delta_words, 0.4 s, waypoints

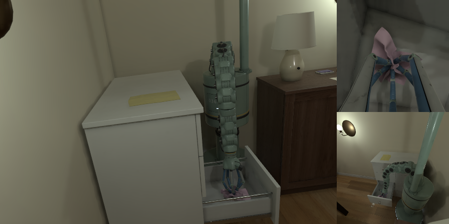R 253 886 1043, 1 96 -27, -81 16 56, 5, tips 0 -8 189, 9 -3 189, 5 7 190, -6 8 189, -9 -3 189. Camera 910, -4 35 94, 99 12 0

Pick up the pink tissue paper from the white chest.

R down 8 open 10t500516492i476508488m485479488r515479488l524508489
